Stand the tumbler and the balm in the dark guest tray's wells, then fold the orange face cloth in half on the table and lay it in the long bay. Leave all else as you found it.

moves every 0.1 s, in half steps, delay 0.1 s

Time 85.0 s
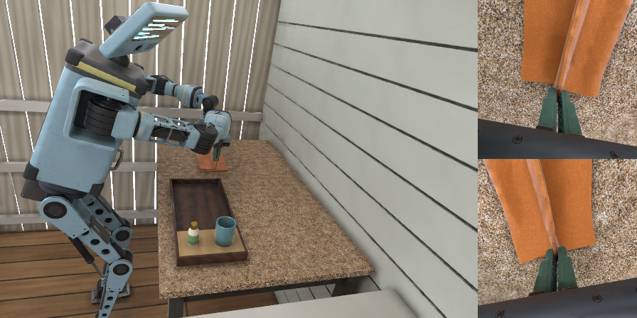C525 R493663583500600500596500527005e479604507 L477664642500600499404499473005e402599663

R536544510 L535542512
R526532507498500499519 L526532510501500498520
R514516502 L513518506
R504506501 L503504503
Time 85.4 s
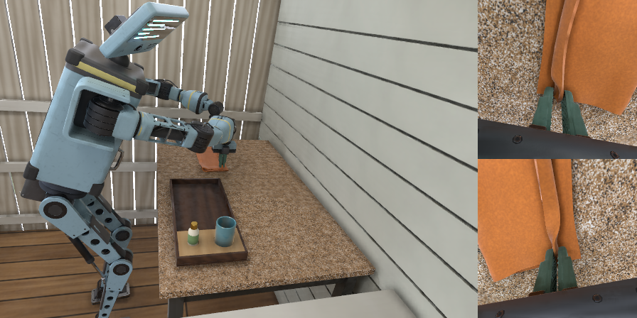C525 R500671585500600500596500527012e475606513 L484672644500600500404500473021e409603658

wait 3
R500500500
hold
hold
R510492504 L509494502
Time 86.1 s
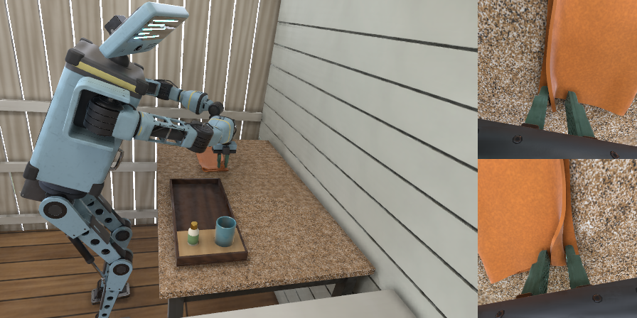C525 R500671585500600500596500527024e474606513 L484672644500600500404500473025e409603658

R519482506500500500517 L519482506500500500516
R520464507 L523462507
R514450505 L514450505
R484452497e520476480 L484452491
